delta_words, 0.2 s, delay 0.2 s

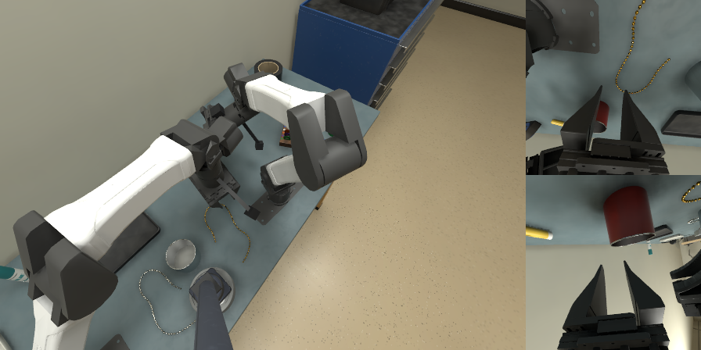R -152 532 408, -83 50 -23, 26 -2 -97, 34. L -95 566 254, -5 99 16, -78 6 -63, 36. Camera 1479, 0 86 51, 100 0 0

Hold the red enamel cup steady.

R left 5 down 5 tipaway 1 tipleft 1 L left 1 down 4 away 4 tipaway 1 cw 1 tipleft 1
